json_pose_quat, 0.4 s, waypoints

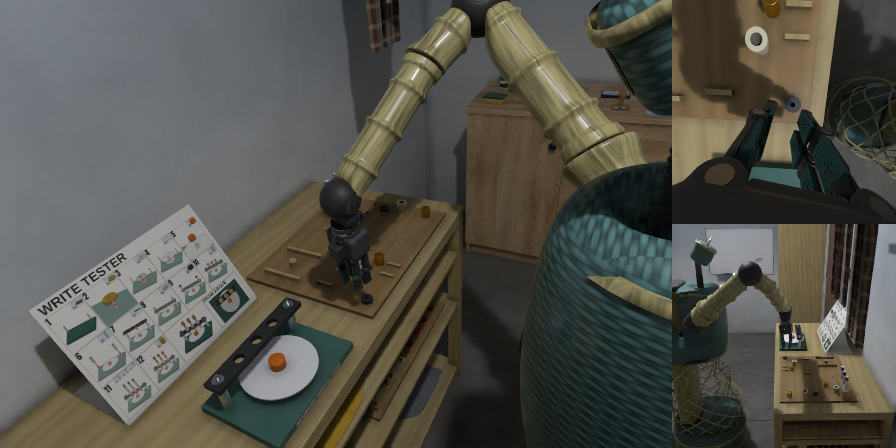R 604 -123 102, 4 -13 -99, -97 23 -7, 30. Base. Camera 105 595 794, 51 -68 -53, -84 -52 -13
{"arm": {"position": [0.604, -0.123, 0.102], "rotation": [0.023, 0.619, -0.782, 0.062], "gripper": 0.030}, "base": [0.000, 0.000, 0.000]}

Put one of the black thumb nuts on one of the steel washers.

{"arm": {"position": [0.594, -0.141, 0.071], "rotation": [0.000, 0.571, -0.821, 0.002]}}
